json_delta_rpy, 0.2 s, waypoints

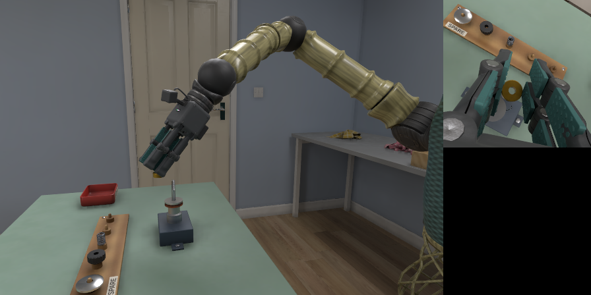R 901 -140 167, 63 13 -77, 22 -98 1, 25. Camera 931 462 313, -28 -94 -19, -96 28 0

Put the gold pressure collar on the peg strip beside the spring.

{"arm": {"position": {"x": 38.3, "y": -11.4, "z": -20.0}, "rotation": {"roll": 0.2, "pitch": -0.3, "yaw": -1.0}, "grip": 0.17}}
